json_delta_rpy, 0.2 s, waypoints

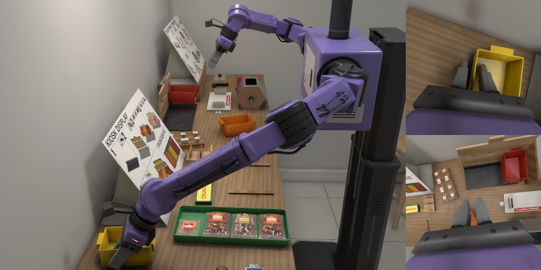R 468 -290 274, 50 4 -87, 8 -100 0, 18. L 642 560 28, 55 8 -83, 15 -99 0, 28. Base. Camera 335 1304 725, 10 -90 -43, -99 -10 -3

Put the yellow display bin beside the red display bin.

{"right": {"position": {"x": 0.1, "y": 0.2, "z": 0.0}}, "left": {"position": {"x": 0.0, "y": 0.0, "z": -0.1}, "grip": 0.03}}
